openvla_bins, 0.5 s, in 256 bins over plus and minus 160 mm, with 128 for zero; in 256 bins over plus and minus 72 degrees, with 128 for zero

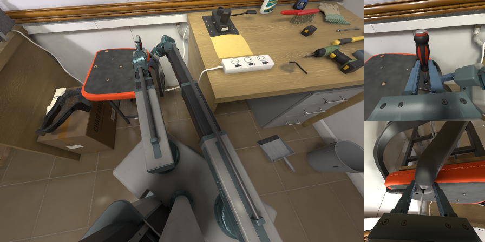R -233 -422 907, -64 15 76, -27 88 -40, 47. L -269 -473 823, -21 -67 71, 97 -20 10, 20. Camera 1211, 0 -45 -89

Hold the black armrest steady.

128 128 128 128 128 128 121 128 128 131 126 128 129 0
